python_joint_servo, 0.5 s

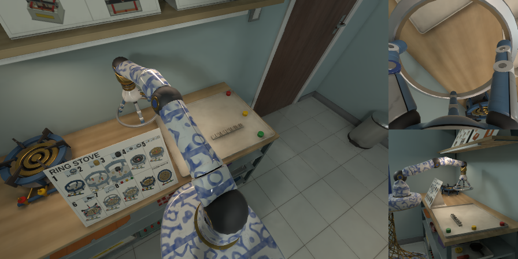R joints 0 66 27 39 -23 80 -105, 689 104 973, -2 3 -100, -53 85 3, 142, tips 0 -93 138, 80 47 143, -78 45 144. Torso joints 583. Base. Camera 8 117 1601, 55 -28 -79, -46 -89 0
arm.servo_j([-0.005, 1.146, 0.464, 0.675, -0.396, 1.398, -1.841])
arm.gripper.move(0.142)
arm.move_thumb(0.000, -0.093, 0.138)
arm.move_index(0.080, 0.047, 0.143)
arm.move_middle(-0.078, 0.045, 0.144)
torso.move(0.583)
base.move(0.000, 0.000, 0.000)

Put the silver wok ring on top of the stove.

arm.servo_j([-0.002, 1.137, 0.465, 0.685, -0.395, 1.397, -1.839])
arm.move_thumb(0.000, -0.114, 0.123)
arm.move_index(0.096, 0.058, 0.118)
arm.move_middle(-0.096, 0.057, 0.118)
base.move(0.001, 0.023, 0.000)
